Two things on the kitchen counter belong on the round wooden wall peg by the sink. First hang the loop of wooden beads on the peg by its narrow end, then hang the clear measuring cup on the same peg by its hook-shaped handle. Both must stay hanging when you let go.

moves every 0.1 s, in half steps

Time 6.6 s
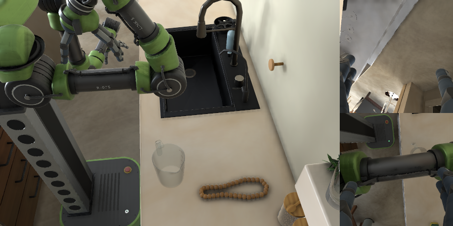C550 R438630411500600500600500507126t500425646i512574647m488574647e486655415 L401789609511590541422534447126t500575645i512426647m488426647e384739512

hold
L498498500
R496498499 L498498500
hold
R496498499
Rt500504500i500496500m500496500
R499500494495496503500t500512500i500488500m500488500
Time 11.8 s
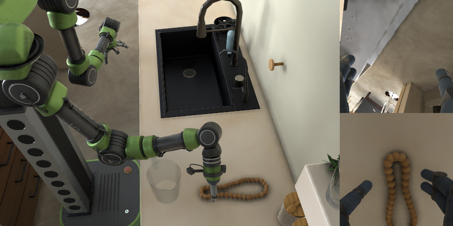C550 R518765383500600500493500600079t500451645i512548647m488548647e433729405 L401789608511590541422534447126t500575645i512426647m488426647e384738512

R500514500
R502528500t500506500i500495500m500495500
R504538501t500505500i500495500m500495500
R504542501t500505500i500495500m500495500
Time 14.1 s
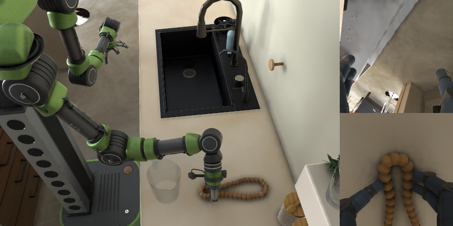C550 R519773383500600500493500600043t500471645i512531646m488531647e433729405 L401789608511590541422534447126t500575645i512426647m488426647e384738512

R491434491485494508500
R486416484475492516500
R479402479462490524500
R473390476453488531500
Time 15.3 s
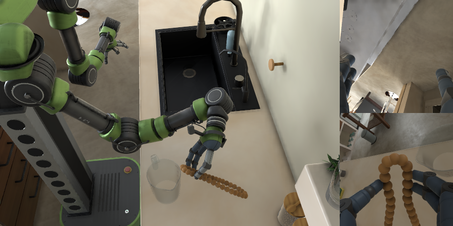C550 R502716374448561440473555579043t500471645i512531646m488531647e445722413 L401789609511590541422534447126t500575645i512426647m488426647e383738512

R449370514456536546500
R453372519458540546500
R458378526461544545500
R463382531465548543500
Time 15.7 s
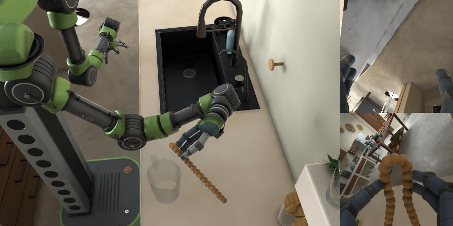C550 R494694377424529442473566570043t500471645i512531646m488531647e451718413 L401789609511590541422534447126t500575645i512426647m488426647e383738512

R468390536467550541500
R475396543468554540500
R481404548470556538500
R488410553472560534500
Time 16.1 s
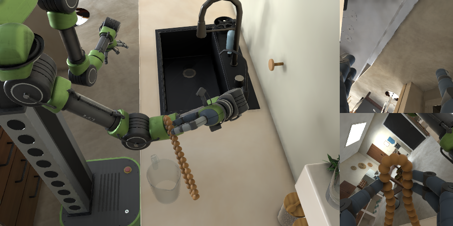C550 R489676385406500466477573564043t500471645i512531646m488531647e455714410 L401789609511590541422534447126t500575645i512426647m488426647e383738512

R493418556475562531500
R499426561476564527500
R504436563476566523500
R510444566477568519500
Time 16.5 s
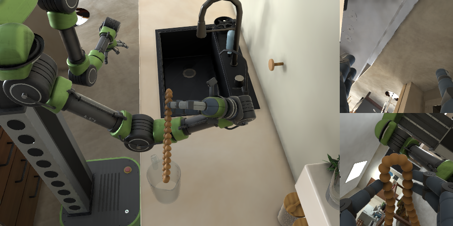C550 R489664394401484497485578561043t500471645i512531646m488531647e459711406 L401789609511590541422534447126t500575645i512426647m488426647e383738512

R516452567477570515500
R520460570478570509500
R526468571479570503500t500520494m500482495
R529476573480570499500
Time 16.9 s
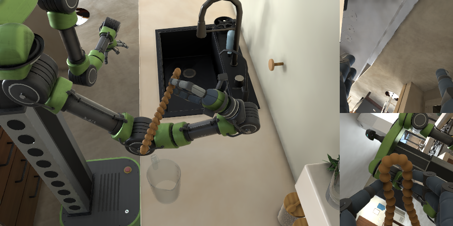C550 R492656407410478537502585553043t500471645i512531646m488531647e461709401 L401789608511590541422534447126t500575645i512426647m488426647e383738512

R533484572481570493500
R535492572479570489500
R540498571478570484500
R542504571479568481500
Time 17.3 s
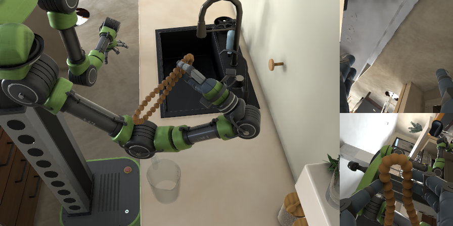C550 R499654422435490575527590535043t500471645i512531646m488531647e461708397 L401789608511590541422534447126t500575645i512426647m488426647e383738512

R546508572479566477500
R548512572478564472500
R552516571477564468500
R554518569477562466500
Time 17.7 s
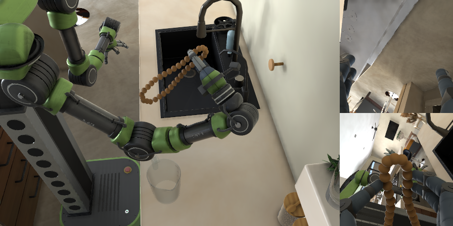C550 R509656434467508594549587510043t500471645i512531646m488531647e461708396 L401789608511590541422534447126t500575645i512426647m488426647e383738512

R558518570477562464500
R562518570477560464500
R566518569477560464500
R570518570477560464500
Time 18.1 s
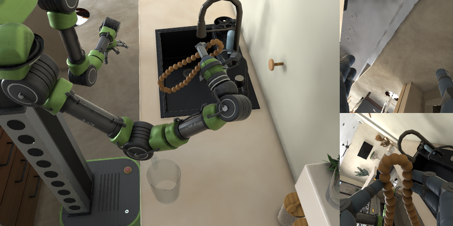C550 R519660444499522597563576483043t500471645i512531646m488531647e460709398 L401789608511590541422534447126t500575645i512426647m488426647e383738512

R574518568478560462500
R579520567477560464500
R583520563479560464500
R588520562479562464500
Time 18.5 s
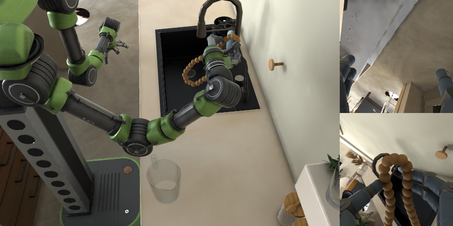C550 R535664456541531585565556448043t500471645i512531646m488531647e458712403 L401789608511590541422534447126t500575645i512426647m488426647e383738512

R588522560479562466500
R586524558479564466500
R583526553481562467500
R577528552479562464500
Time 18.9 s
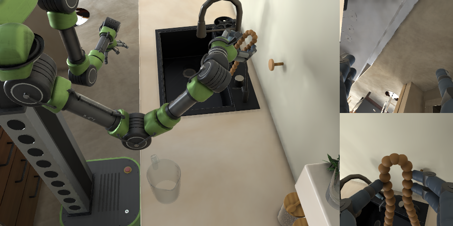C550 R550668464571530564553539424043t500471645i512531646m488531647e454715412 L401789609511590541422534447126t500575645i512426647m488426647e383738512

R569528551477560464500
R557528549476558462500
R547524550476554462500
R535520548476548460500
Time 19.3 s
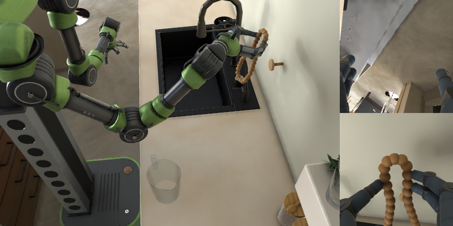C550 R563672472592519533529518406043t500471645i512531646m488531647e449718422 L401789609511590541422534447126t500575645i512426647m488426647e383738512

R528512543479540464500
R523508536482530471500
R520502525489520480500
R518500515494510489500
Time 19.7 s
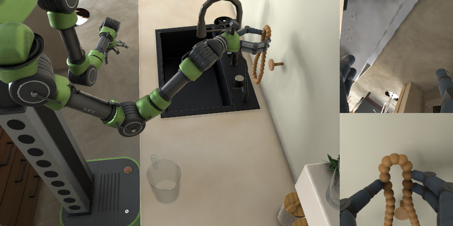C550 R569674478600502509509502400043t500471645i512531646m488531647e446718428 L401789609511590541422534447126t500575645i512426647m488426647e383738512

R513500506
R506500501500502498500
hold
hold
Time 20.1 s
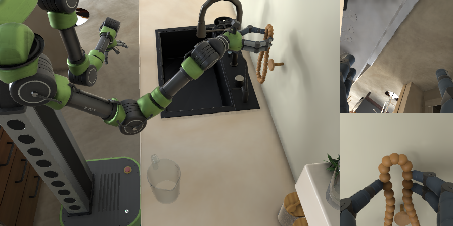C550 R571675479600500506506500400043t500471645i512531646m488531647e447717429 L401789609511590541422534447126t500575645i512426647m488426647e383738512

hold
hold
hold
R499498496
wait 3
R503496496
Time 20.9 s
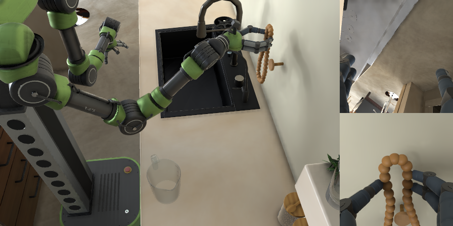C550 R571675479600500506506501400043t500471645i512531646m488531647e447717429 L401789609511590541422534447126t500575645i512426647m488426647e383738512

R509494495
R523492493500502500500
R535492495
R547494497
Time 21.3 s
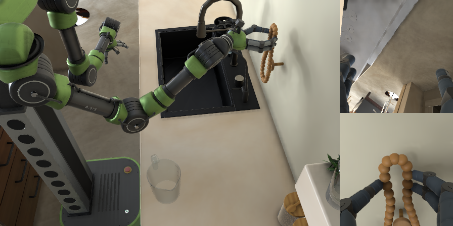C550 R576674479600500506506500400043t500471645i512531646m488531647e449715430 L401789609511590541422534447126t500575645i512426647m488426647e383738512

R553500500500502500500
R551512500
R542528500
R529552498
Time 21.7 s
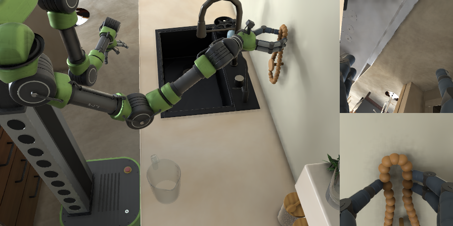C550 R584677479600500505505500400043t500471645i512531646m488531647e454711431 L401789609511590541422534447126t500575645i512426647m488426647e383738512

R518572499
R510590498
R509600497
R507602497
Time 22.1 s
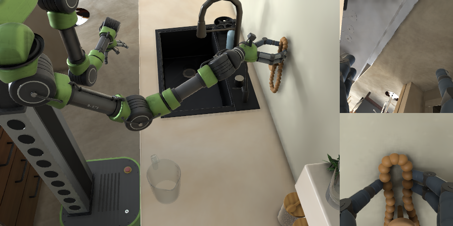C550 R587692480600500505505500400043t500471645i512531646m488531647e453712430 L401789609511590541422534447126t500575645i512426647m488426647e383738512

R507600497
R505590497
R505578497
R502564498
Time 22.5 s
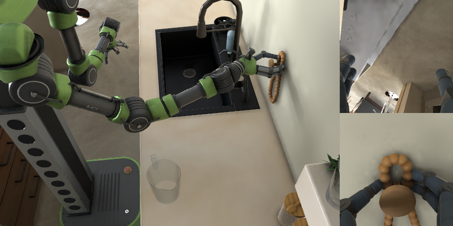C550 R588707479600500505505500400043t500471645i512531646m488531647e452714429 L401789609511590541422534447126t500575645i512426647m488426647e383738512

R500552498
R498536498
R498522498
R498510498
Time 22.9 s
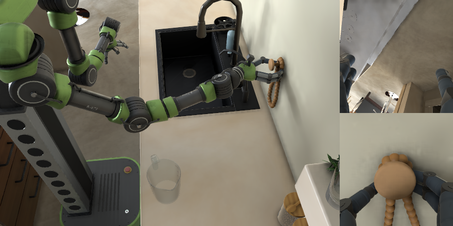C550 R588713479600500505505500400043t500471645i512531646m488531647e452714429 L401789609511590541422534447126t500575645i512426647m488426647e383738512

hold
hold
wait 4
R496494499
hold
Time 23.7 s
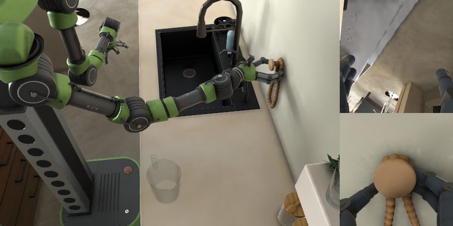C550 R588713480600500505505500400043t500471645i512531646m488531647e452713429 L401789609511590541422534447126t500575645i512426647m488426647e383738512

hold
hold
Rt500515497i500486497m500486496
Rt500505499i500495499m500495499
Rt500499500i500501500m500501500
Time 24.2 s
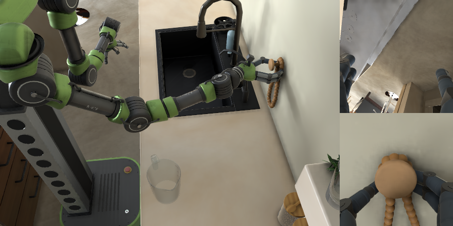C550 R588713480600500505505500400044t500470645i512531646m488531646e452713429 L401789609511590541422534447126t500575645i512426647m488426647e383738512

Rt500498500i500502500m500502500
Rt500498500i500504500m500504500
R498498498t500497500i500504500m500504500
Rt500488500i500512500m500511500
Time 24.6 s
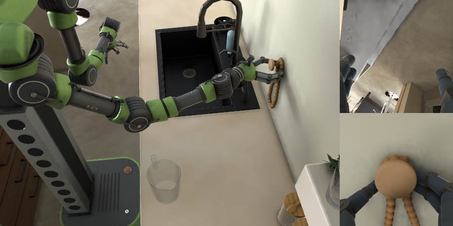C550 R588713480600500505505500400050t500467645i512535646m488534647e452713429 L401789609511590541422534447126t500575645i512426647m488426647e383738512

Rt500480500i500519500m500518500
Rt500474500i500524500m500524500
Rt500472500i500527500m500527500
Rt500479501i500520500m500521500
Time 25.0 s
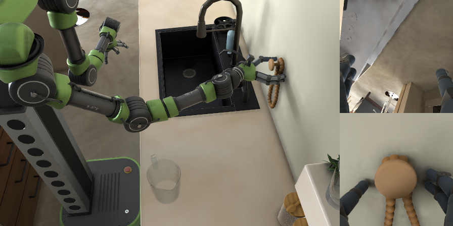C550 R588713480600500505505500400093t500445646i512555647m488554647e452713429 L401789609511590541422534447126t500575645i512426647m488426647e383738512

Rt500485500i500514499m500516499
hold
Ri500503500
R496498497t500499500
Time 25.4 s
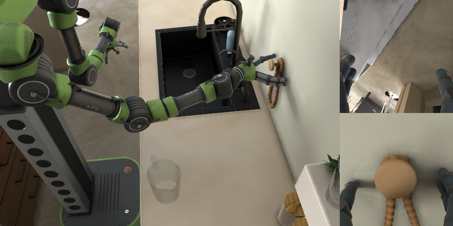C550 R588713480600500505505500400126t500425646i512574646m488574646e452713429 L401789609511590541422534447126t500575645i512426647m488426647e383738512

R490498496
R481498495
R463498492
R443498487
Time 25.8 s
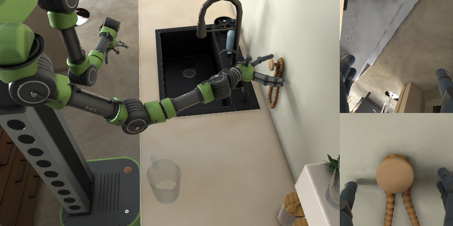C550 R586713479600500505505500400126t500425646i512574647m488575646e450715429 L401789609511590541422534447126t500575645i512426647m488426647e383738512

R427498477504500503500
R417500463507500507500
R416504440516500517500
R419508419524498526500
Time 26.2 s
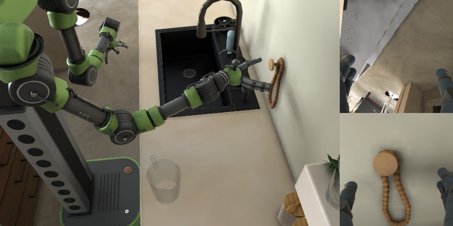C550 R572714473600506505505506400126t500425646i512574647m488575646e438724424 L401789609511590541422534447126t500575645i512426647m488426647e383738512

R425512397535500536500
R425516381540500543500
R424518375543504547500
R421518372543504549500
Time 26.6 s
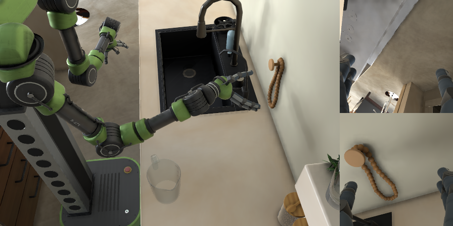C550 R559717454596528509500529404126t500425646i512574647m488575646e427731415 L401789609511590541422534447126t500575645i512426647m488426647e384738512

R416516376545508551500
R414516377544508553500
R413514379544510553500
R414512377544512555500
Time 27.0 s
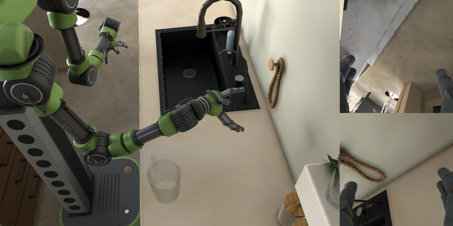C550 R545721434584552515484550415126t500425646i512574647m488575646e417735408 L401789609511590541422534447126t500575645i512426647m488426647e384738512

R416510378544512555500
R416508378544512557500
R418504378542512557500
R418500376542512557500
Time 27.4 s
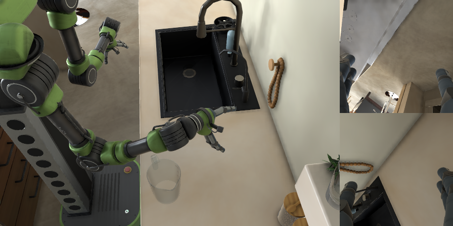C550 R531723414565572526461560431126t500425646i512574647m488575646e414736403 L401789609511590541422534447126t500575645i512426647m488426647e383738512

R418498374542512557500
R418498374540510559500
R416496374540510559500
R412498375538510556500
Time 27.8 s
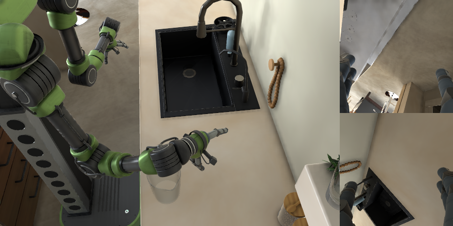C550 R517723394542581540437558448126t500425646i512574647m488575646e417734396 L401789608511590541422534447126t500575645i512426647m488426647e383738512

R410502377538510556500
R405506382538510556500
R404512390540510557500
R404520400540512555500
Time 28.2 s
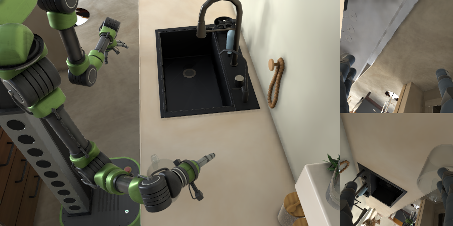C550 R500724375519580557418545464126t500425646i512574647m488575646e419732386 L401789608511590541422534447126t500575645i512426647m488426647e383738512

R408532417542516555500
R413546432542518555500
R420558453544520553500
R430568469543522551500
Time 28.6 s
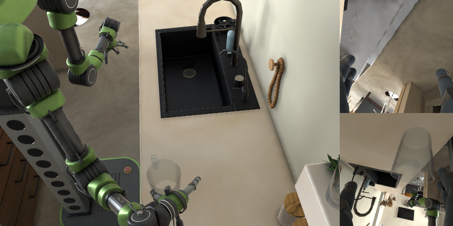C550 R486732365503566575404524483126t500425646i512574647m488575646e416731380 L401789608511590541422534447126t500575645i512426647m488426647e383738512

R440570485541520547500
R450566496536518540500
R463554502528514531500
R475540504517510521500
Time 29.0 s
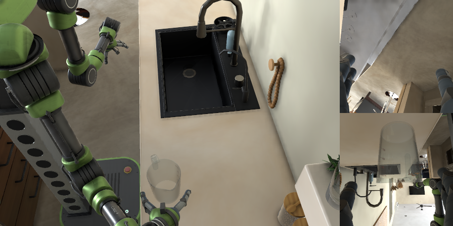C550 R478742364498550587400504496126t500425646i512574647m488575646e411733382 L401789608511590541422534447126t500575645i512426647m488426647e383738512

R485522504508506511500
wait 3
R498498500500500500500
hold
R497500504
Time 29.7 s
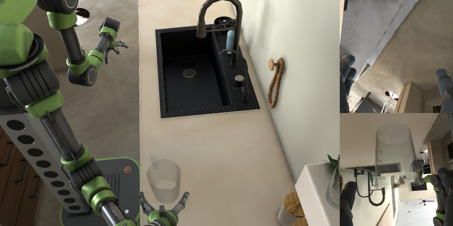C550 R477744364498547588400500498126t500425646i512574647m488575646e410733383 L401789608511590541422534447126t500575645i512426647m488426647e383738512

R496504512
R496512526
R498520542
R498528554
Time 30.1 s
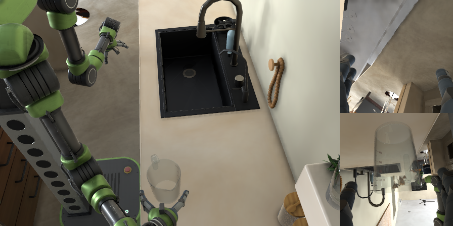C550 R477746367498547588400500497126t500425646i512574647m488575646e409734385 L401789608511590542422534447126t500575645i512426647m488426647e383738512

R496532562500502500500
R496532562
R495528556
R497522544
